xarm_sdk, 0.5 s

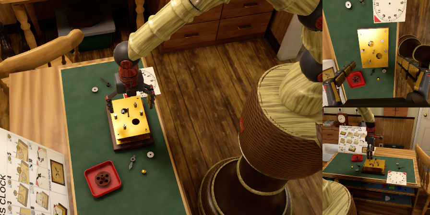R 635 -2 174, 0 0 -100, -97 -23 -1, 127. Base. Camera 557 718 1220, -3 -57 -82, -100 1 3
arm.set_servo_cartesian([635.4, -2.0, 174.3, -179.7, 0.1, -76.7])
arm.set_gripper_position(821)
base.move(0.0, 0.0, 0.0)

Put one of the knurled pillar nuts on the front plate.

arm.set_servo_cartesian([575.7, 92.9, 131.2, -180.0, 0.1, -55.2])
arm.set_gripper_position(474)
base.move(0.0, -0.1, 0.0)
